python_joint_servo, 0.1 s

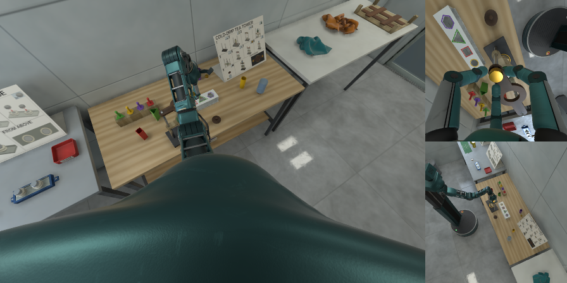R joints -18 43 77 -24 -88 -148, 622 133 292, -1 0 -100, -94 35 1, 37, tips 0 -27 152, 23 13 152, -24 14 153. Torso joints 770. Base. Camera 91 3 883, 43 2 -90, 6 -100 0
arm.servo_j([-0.319, 0.758, 1.348, -0.412, -1.536, -2.578])
arm.gripper.move(0.037)
arm.move_thumb(0.000, -0.027, 0.152)
arm.move_index(0.023, 0.013, 0.152)
arm.move_middle(-0.024, 0.014, 0.153)
torso.move(0.770)
base.move(0.000, 0.000, 0.000)

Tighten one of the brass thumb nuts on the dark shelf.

arm.servo_j([-0.271, 0.716, 1.433, -0.163, -1.465, -2.933])
arm.gripper.move(0.030)
arm.move_thumb(0.000, -0.021, 0.152)
arm.move_index(0.019, 0.010, 0.152)
arm.move_middle(-0.020, 0.011, 0.153)
